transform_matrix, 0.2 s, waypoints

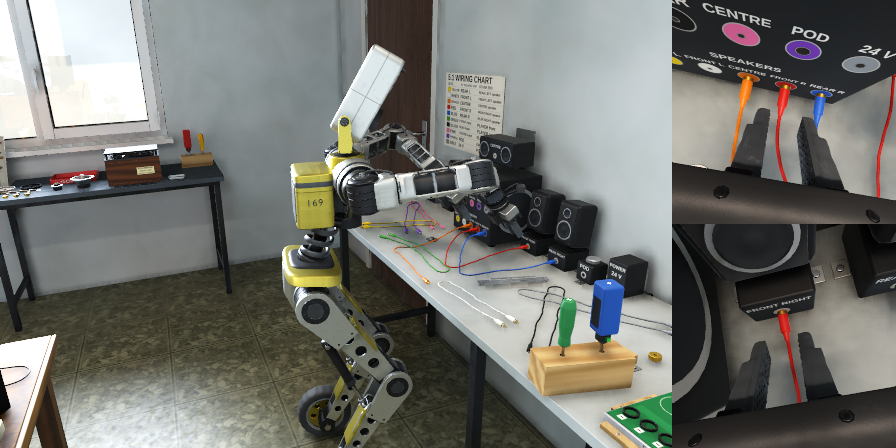R 600 18 85, 56 10 -82, 18 -98 0, 26. L 476 154 110, 56 10 -82, 19 -98 0, 26. Base. Camera -205 -1510 698, 13 94 -33, 99 -15 -4
right matrix: 0.809 0.181 0.560 0.600 0.148 -0.983 0.104 0.018 0.570 -0.001 -0.822 0.085; gripper: 0.026
left matrix: 0.805 0.185 0.563 0.476 0.154 -0.983 0.103 0.154 0.572 0.004 -0.820 0.110; gripper: 0.026
base: 0.000 0.000 0.000

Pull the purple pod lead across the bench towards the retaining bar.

right matrix: 0.809 0.182 0.559 0.598 0.149 -0.983 0.105 0.018 0.569 -0.001 -0.822 0.086
left matrix: 0.805 0.185 0.563 0.476 0.154 -0.983 0.103 0.155 0.573 0.003 -0.820 0.114
